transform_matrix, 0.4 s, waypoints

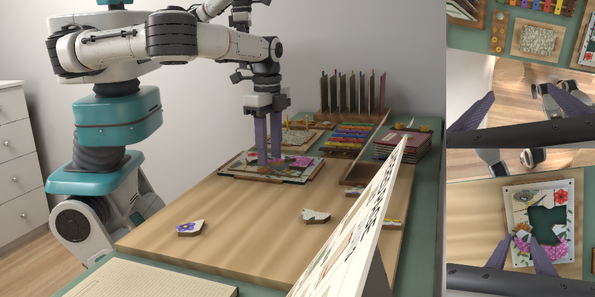R 465 -133 869, -1 0 -100, 55 84 -1, 45. L 370 329 1054, 0 0 -100, 0 -100 0, 128. Base. Camera 518 -1116 1203, -16 94 -30, 99 15 -7
right matrix: -0.837 0.547 -0.007 0.465 0.547 0.837 -0.004 -0.133 0.003 -0.007 -1.000 0.869; gripper: 0.045
left matrix: 1.000 0.000 0.001 0.370 0.000 -1.000 0.000 0.329 0.001 0.000 -1.000 1.054; gripper: 0.128
base: 0.000 0.000 0.000

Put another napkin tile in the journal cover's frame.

right matrix: -0.997 -0.073 0.000 0.497 -0.073 0.997 0.000 -0.082 0.000 0.000 -1.000 0.869; gripper: 0.035
left matrix: 1.000 0.000 0.001 0.370 0.000 -1.000 -0.001 0.328 0.001 0.001 -1.000 1.054
